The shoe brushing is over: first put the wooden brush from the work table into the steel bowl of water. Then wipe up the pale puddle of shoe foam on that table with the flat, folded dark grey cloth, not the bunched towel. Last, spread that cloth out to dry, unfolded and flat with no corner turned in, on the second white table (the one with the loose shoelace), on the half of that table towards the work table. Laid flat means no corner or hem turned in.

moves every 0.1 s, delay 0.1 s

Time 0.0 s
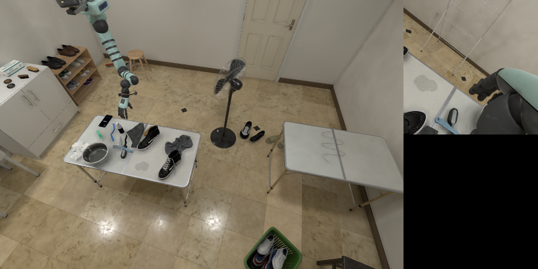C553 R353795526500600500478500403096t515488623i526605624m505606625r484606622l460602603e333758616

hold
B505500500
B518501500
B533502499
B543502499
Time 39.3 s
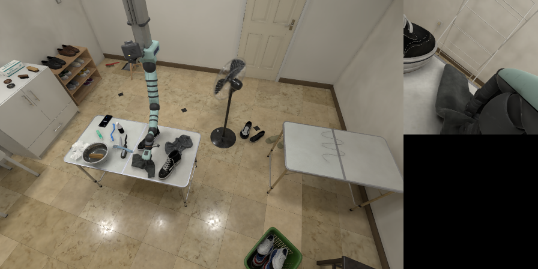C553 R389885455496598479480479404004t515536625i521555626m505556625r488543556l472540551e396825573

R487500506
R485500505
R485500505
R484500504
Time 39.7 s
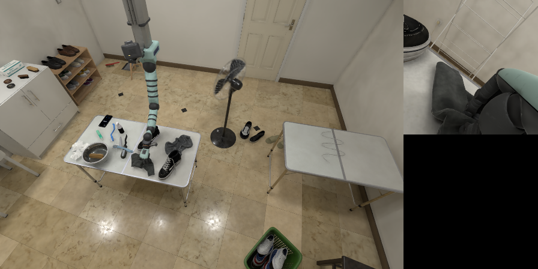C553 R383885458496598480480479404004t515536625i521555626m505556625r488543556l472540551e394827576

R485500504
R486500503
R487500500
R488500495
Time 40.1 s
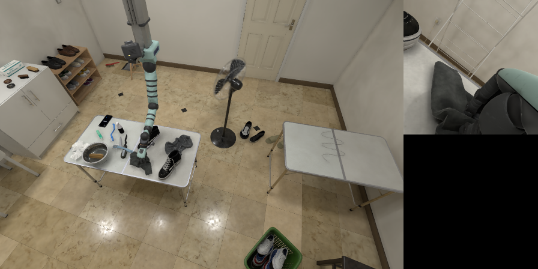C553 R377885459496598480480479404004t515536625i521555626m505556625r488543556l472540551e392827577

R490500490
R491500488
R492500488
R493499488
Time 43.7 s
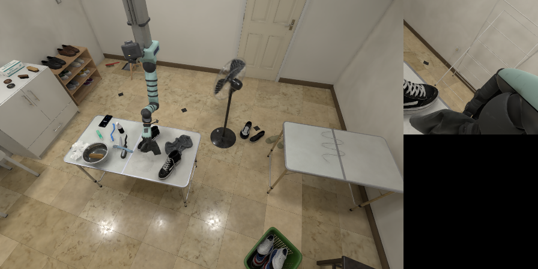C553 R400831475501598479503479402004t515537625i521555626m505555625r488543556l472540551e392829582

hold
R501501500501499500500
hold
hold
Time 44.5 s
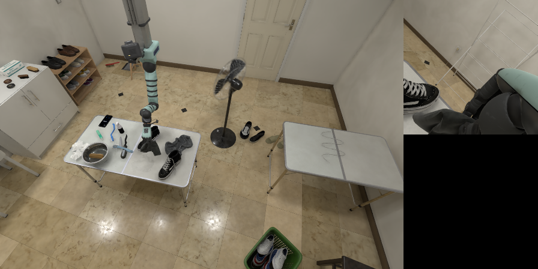C553 R400831475501598479503479402004t515537625i521555626m505555625r488543556l472540551e391828580

hold
hold
hold
hold
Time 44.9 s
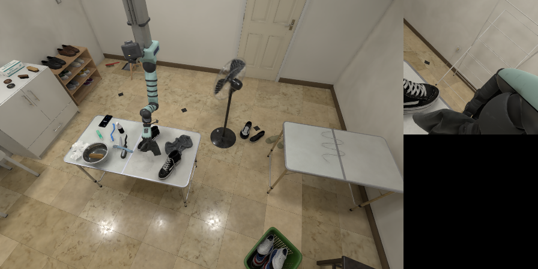C553 R400832475501598480503480402004t515537625i521555626m505555625r488543556l472540551e391828580

hold
hold
hold
hold
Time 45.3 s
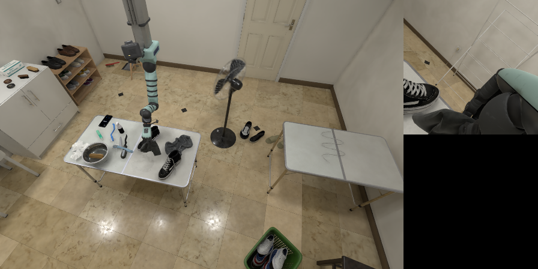C553 R400832475501598480503480402004t515537625i521555626m505555625r488543556l472540551e391828580

hold
hold
hold
R500497500
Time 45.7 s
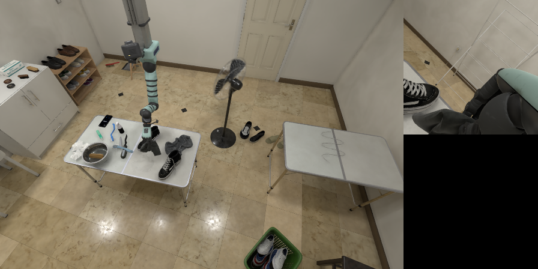C553 R400832475501598480503480402004t515537625i521555626m505555625r488543556l472540551e391828580

R500491500e501491501
R500483499500500500500e502482503
R500477500e500478500
R499473500e499478497
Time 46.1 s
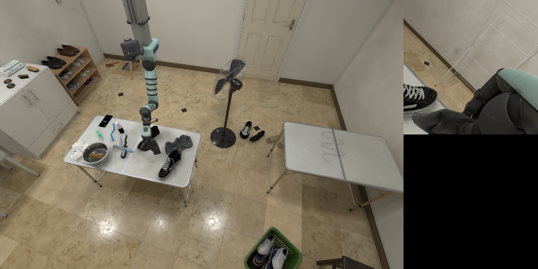C553 R400826475501598480503480402004t515537625i521555626m505555625r488543556l472540551e391824580

R499474500e499478497
R501476500e500478499
R500478500e500479501
R500483500e501480504
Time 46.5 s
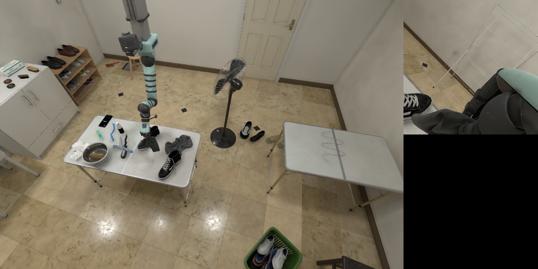C553 R400816475500598479503479402004t515537625i521555626m505555625r488543556l472540551e391814579

R500491500e502487505
hold
hold
hold
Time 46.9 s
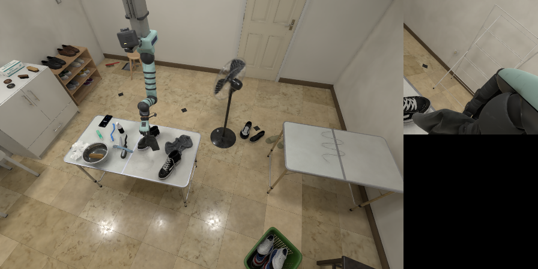C553 R400812475501598480503480402004t515537625i521555626m505555625r488543556l472540551e392808581

hold
hold
hold
B500503500
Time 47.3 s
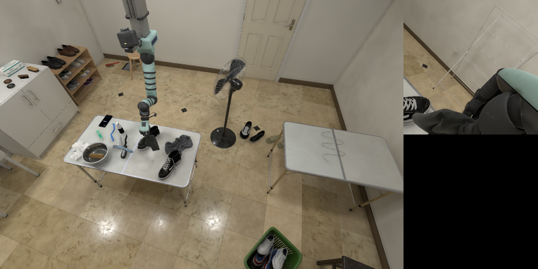C553 R400811475501598480503480402004t515537625i521555626m505555625r488543556l472540551e392808581

B500508500
B500513500
B500517500
B500522500
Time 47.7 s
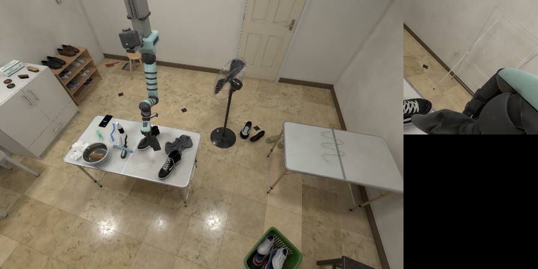C553 R404811474501598480503480402004t515537625i521555626m505555625r488543556l472540551e395808580

B500526500
B500530499
B500534499
B500538500
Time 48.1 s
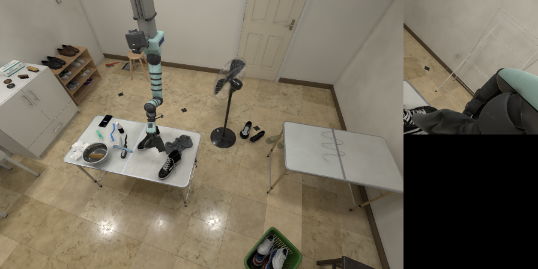C553 R415811472501598480503480402004t515537625i521555626m505555625r488543556l472540551e405808578

B500542500
B500545499
B499549499
B499552500
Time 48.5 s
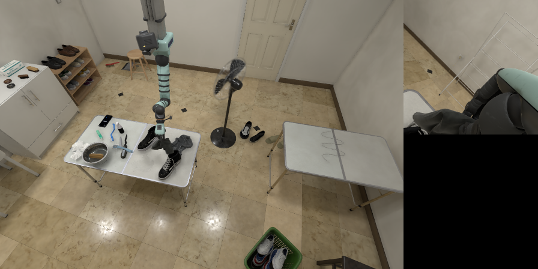C553 R433811467501598480503480402004t515537625i521555626m505555625r488543556l472540551e423808573

B500555500
B500558499
B499561499
B499563500
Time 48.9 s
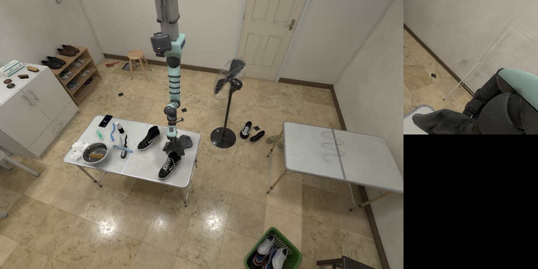C553 R458811462501598479503479402004t515537625i521555626m505555625r488543556l472540551e447808568

B500566500
B500568499
B499569499
B499570499
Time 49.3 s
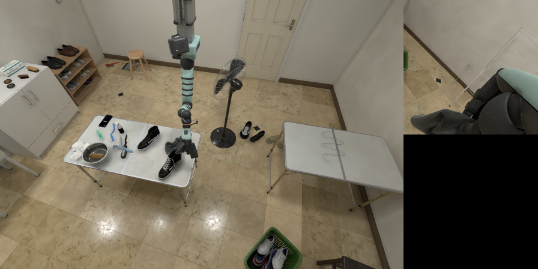C553 R486811455500598479503479402004t515537625i521555626m505555625r488543556l472540551e475808561

B499572499
B499573499
B499574500
B499574500
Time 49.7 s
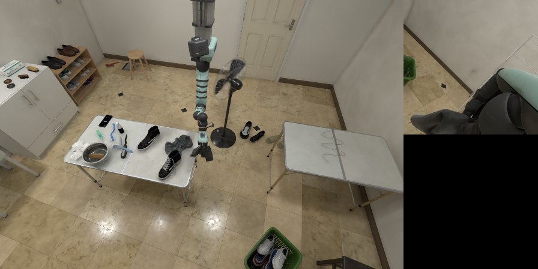C553 R517811448500598480503480402004t515537625i521555626m505555625r488543556l472540551e506808554

B499574499
B499574499
B499573499
B499573499
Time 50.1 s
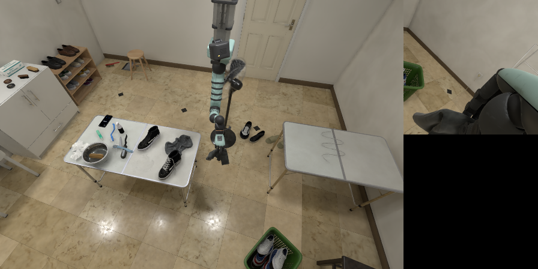C553 R549811441500598480502480402004t515537625i521555626m505555625r488543556l472540551e538808547

B499572499
B499571500
B499570500
B498568499
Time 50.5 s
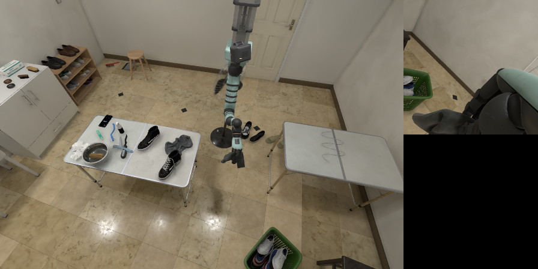C553 R580811433500598480502480402004t515537625i521555626m505555625r488543556l472540551e569808540

B498565499
B499563499
B499561499
B499558500
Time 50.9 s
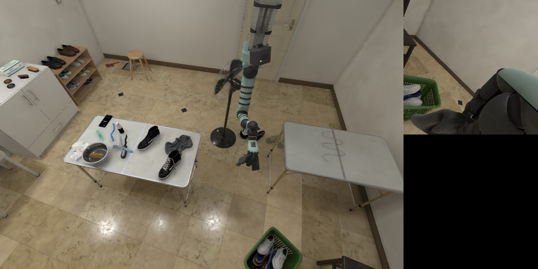C553 R607811427500598480502480402004t515537625i521555626m505555625r488543556l472540551e598808533

B499555500
B499552499
B499550499
B499546500
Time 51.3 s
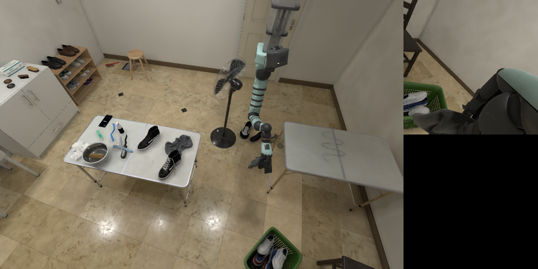C553 R628811422500598480502480402004t515537625i521555626m505555625r488543556l472540551e622808528

B499542500
B499538500
B499534499
B499530499
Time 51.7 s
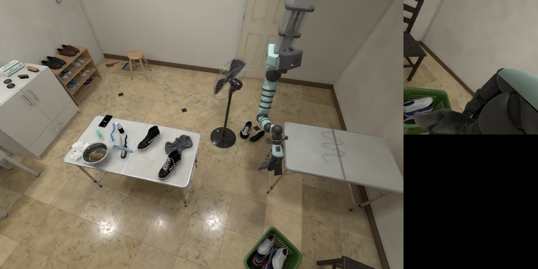C553 R647811418500598480502480402004t515537625i521555626m505555625r488543556l472540551e640808524

B500526500
B500522500
B500517500
B499513500
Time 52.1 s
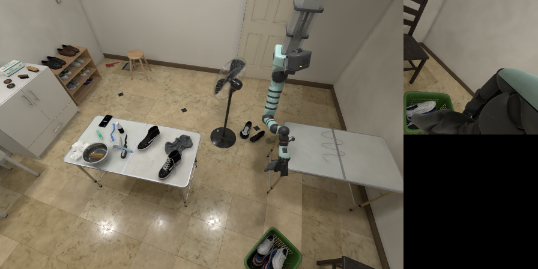C553 R659811415500598479502479402004t515537625i521555626m505555625r488543556l472540551e652808521

B499508500
B500504500
hold
hold
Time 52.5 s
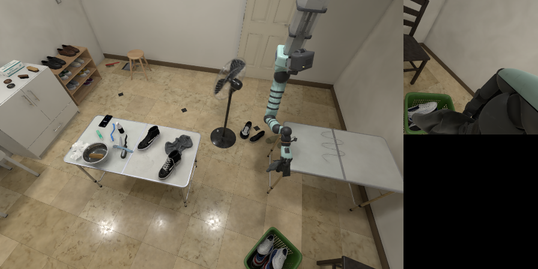C553 R662811414500598480502480402004t515537625i521555626m505555625r488543556l472540551e656808520

hold
hold
R526505510499493500500
R551511521498487500500
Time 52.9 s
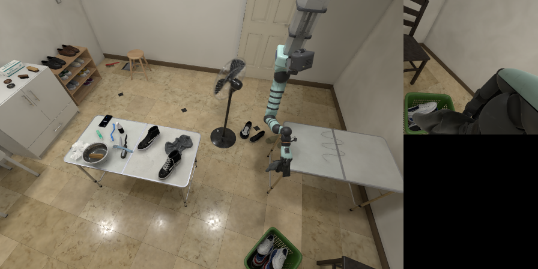C553 R662811414500598480502480402004t515537625i521555626m505555625r488543556l472540551e656808520

R561513526498485499500
R560513524498485499500
R560513524498485499500
R560514527498485499500
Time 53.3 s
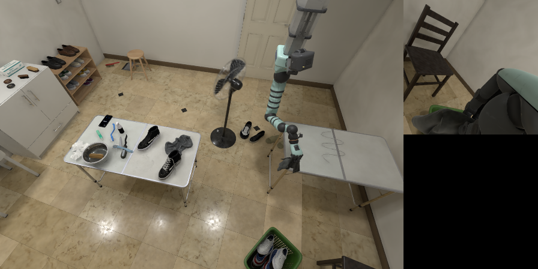C553 R686816424505597477522477405003t516537625i521555626m505555625r488543556l472540551e661811530

R557513529498485499500
R554513532499485499500
R551513538499486499500
R548513542500487500500
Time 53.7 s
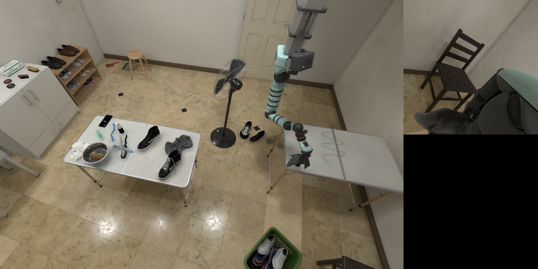C553 R714823439512597477545474414003t516537625i521555626m505554624r488543556l472540551e663813540

R547514545500487500500
R546513544500487499500
R543514547500488499500m500485492
R541514549500488500500
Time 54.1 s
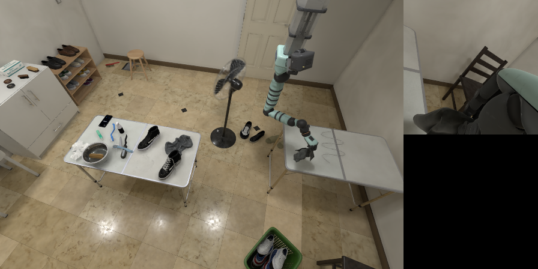C553 R735829459516597480560474425003t517537625i521556626m505554624r488543556l472540551e662814549

R537514552500488500500
R532514554500489499500i498479491
R528515558500490500500
R525515558500490500500
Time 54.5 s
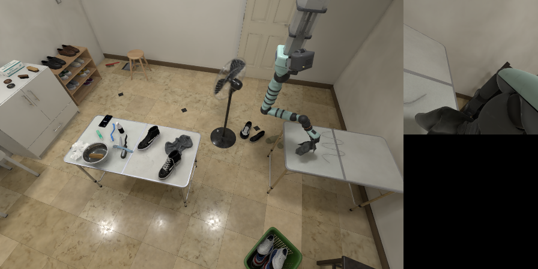C553 R751835482519597482572474436003t517537625i521556626m505554624r488543556l472540551e656814554

R523516555501490500500i498478490m500485492
R520518549501490500500
R516522538
R511526528t502537482
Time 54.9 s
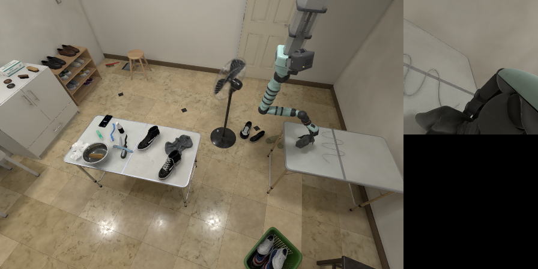C553 R760843505521597485580474446003t518537625i521556626m505553624r488543556l472540551e651813555

R508529519
R505532512500501499500
R503532508500502500500
R502530507
